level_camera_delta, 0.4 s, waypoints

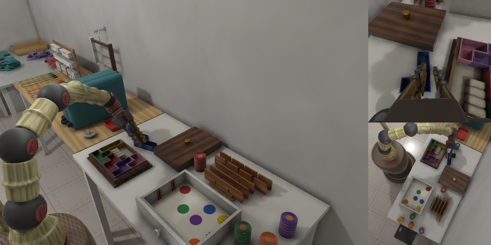R -280 837 1195, 54 79 -30, -48 0 -88, 20. Base. Camera 880, -3 52 85, 100 6 0

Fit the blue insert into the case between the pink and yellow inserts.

R500500500500500501480 B500500500
